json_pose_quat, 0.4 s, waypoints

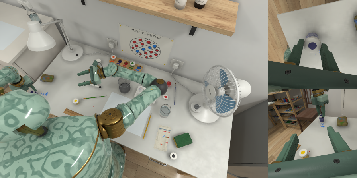R 475 -115 923, 10 98 -18, 99 -10 1, 64. L 561 230 804, -1 0 -100, 43 -90 -1, 37. Base. Camera -62 -271 1700, 43 -15 -89, -31 -95 1
{"right": {"position": [0.475, -0.115, 0.923], "rotation": [0.428, -0.568, -0.516, -0.477], "gripper": 0.064}, "left": {"position": [0.561, 0.230, 0.804], "rotation": [0.003, -0.975, -0.222, 0.002], "gripper": 0.037}, "base": [0.000, 0.000, 0.000]}

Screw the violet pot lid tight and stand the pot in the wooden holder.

{"left": {"position": [0.558, 0.228, 0.792], "rotation": [0.002, -0.975, -0.222, 0.004], "gripper": 0.027}}
